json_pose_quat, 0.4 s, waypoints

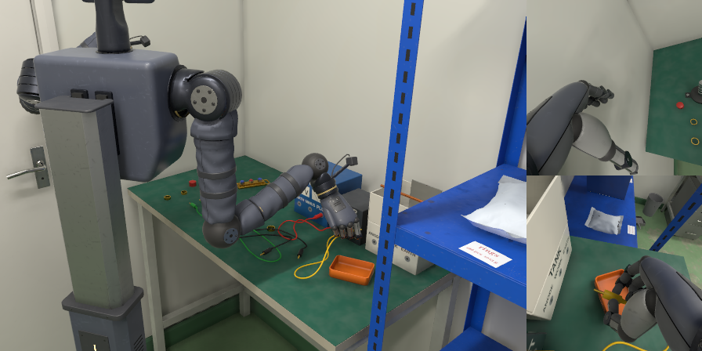R 285 -530 99, 32 -19 -93, -77 -63 -14, 1, tips 18 35 106, 19 56 108, 7 45 63, -10 43 56, -22 42 51. L 561 252 403, 0 0 -100, -100 0 0, 96, tips 15 12 123, 21 -106 124, 4 -106 125, -13 -107 122, -28 -104 102. Base. Camera -917 -641 785, 88 27 -39, 29 -96 0
{"right": {"position": [0.285, -0.530, 0.099], "rotation": [0.014, 0.882, -0.432, 0.186], "gripper": 0.001, "thumb": [0.018, 0.035, 0.106], "index": [0.019, 0.056, 0.108], "middle": [0.007, 0.045, 0.063], "ring": [-0.010, 0.043, 0.056], "little": [-0.022, 0.042, 0.051]}, "left": {"position": [0.561, 0.252, 0.403], "rotation": [0.000, 0.707, -0.707, 0.000], "gripper": 0.096, "thumb": [0.015, 0.012, 0.123], "index": [0.021, -0.106, 0.124], "middle": [0.004, -0.106, 0.125], "ring": [-0.013, -0.107, 0.122], "little": [-0.028, -0.104, 0.102]}, "base": [0.000, 0.000, 0.000]}

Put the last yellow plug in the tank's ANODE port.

{"right": {"position": [0.301, -0.541, 0.044], "rotation": [-0.026, 0.930, -0.310, 0.197], "gripper": 0.000, "thumb": [0.020, 0.051, 0.098], "index": [0.022, 0.042, 0.099], "ring": [-0.010, 0.044, 0.055], "little": [-0.021, 0.041, 0.051]}, "left": {"position": [0.561, 0.253, 0.403]}}
